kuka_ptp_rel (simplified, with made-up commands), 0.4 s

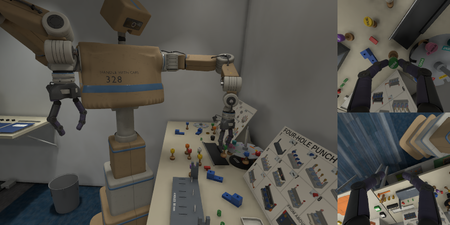R joints 130 32 -125 120 -63 22 48, 345 -250 1089, 1 0 -100, -57 82 0, 40, tips 0 -29 146, 0 28 147. L joints 93 54 -119 94 -63 0 53, 371 409 907, -1 -1 -100, -24 97 -1, 18, tips 0 17 145, 0 -18 146. Torso joints 597. Base. Camera 973 -206 1291, -87 43 -26, 44 90 1

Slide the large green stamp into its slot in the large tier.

R: PTP_REL {A1 -0.37, A2 -0.01, A3 -0.13, A4 0.10, A5 0.19, A6 -0.47, A7 0.09}
R: GRIP(40.4)
L: PTP_REL {A1 -1.86, A2 -0.61, A3 -2.11, A4 -6.03, A5 3.37, A6 2.05, A7 -4.09}
L: GRIP(3.7)
SET_torso({t1 2.6})
